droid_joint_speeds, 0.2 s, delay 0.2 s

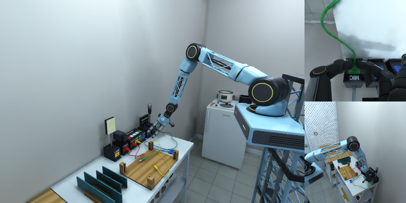R joints 40 64 7 99 -30 -10 -79, 714 -393 40, 44 -11 -89, 30 95 3, 6, tips 0 -17 158, 30 126 155, 0 12 161, -30 126 156. Torso joints 756. Camera 382 921 710, 27 -92 -28, -96 -29 1

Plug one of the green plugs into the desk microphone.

[0.00, 0.01, 0.02, -0.04, -0.01, 0.04, 0.01, 1.00, 0.000, 0.000, 0.000, 0.000, 0.000, 0.000, 0.000, 0.000, 0.000, 0.000, 0.000, 0.000, 0.000]
